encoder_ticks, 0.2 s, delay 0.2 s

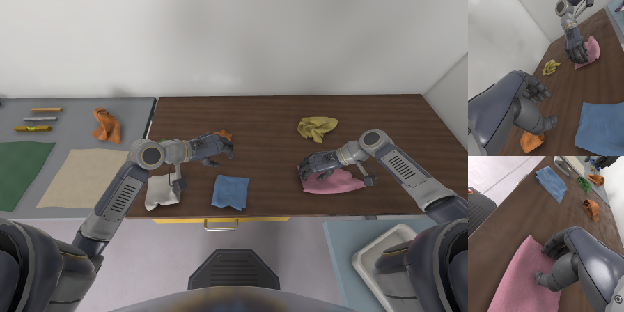R joints 73 59 -98 75 100 -72 -90, 419 -296 819, 0 0 -100, 6 100 0, 36, tips 15 21 124, 21 72 126, 4 72 125, -12 73 122, -28 75 109. L joints 70 29 -89 110 65 -57 -38, 425 35 942, 18 -34 -92, -43 82 -39, 36, tips 15 -22 124, 21 -72 125, 4 -72 125, -12 -73 122, -28 -74 109. Torso joints 622. Base. Head 0 57. Camera 102 -1 1470, 54 0 -84, 0 -100 0
2879,2724,936,2896,3188,1228,1020,36,15,21,124,21,72,126,4,72,125,-12,73,122,-28,75,109,2840,2381,1036,3300,2783,1394,1617,36,15,-22,124,21,-72,125,4,-72,125,-12,-73,122,-28,-74,109,622,0,0,2048,2047,2701

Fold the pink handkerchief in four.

2878,2720,935,2890,3186,1230,1015,37,15,21,124,21,72,126,4,72,124,-12,73,122,-28,74,109,2840,2381,1037,3300,2783,1394,1617,36,15,-22,124,21,-72,125,4,-72,125,-12,-73,122,-28,-75,109,622,0,0,2048,2047,2701
